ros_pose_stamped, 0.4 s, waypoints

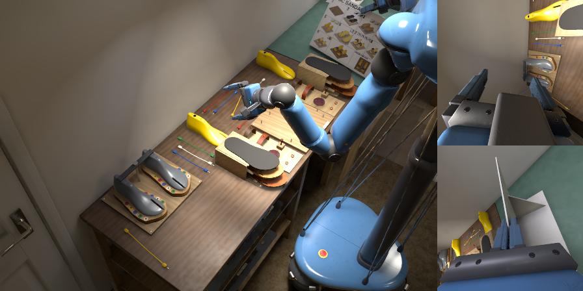R 476 -735 1093, 78 16 -61, -22 -83 -50, 7. L 496 410 1285, 82 0 -57, -55 26 -79, 94. Base. Camera -113 1316 2285, 40 -54 -75, -80 -60 0
right_pose: {position: {x: 0.4756, y: -0.7354, z: 1.0931}, orientation: {x: -0.870, y: 0.214, z: -0.400, w: 0.191}}
right_gripper: {position: 0.0070}
left_pose: {position: {x: 0.4956, y: 0.4100, z: 1.2853}, orientation: {x: -0.540, y: 0.703, z: -0.281, w: 0.367}}
left_gripper: {position: 0.0940}
base: {forward: 0.0000, left: 0.0000, turn_left: 0.000}

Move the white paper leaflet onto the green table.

right_pose: {position: {x: 0.4746, y: -0.7344, z: 1.0715}, orientation: {x: -0.871, y: 0.216, z: -0.398, w: 0.193}}
right_gripper: {position: 0.0043}
left_pose: {position: {x: 0.4953, y: 0.4109, z: 1.2850}, orientation: {x: -0.541, y: 0.703, z: -0.281, w: 0.367}}
base: {forward: 0.0000, left: -0.0001, turn_left: 0.000}
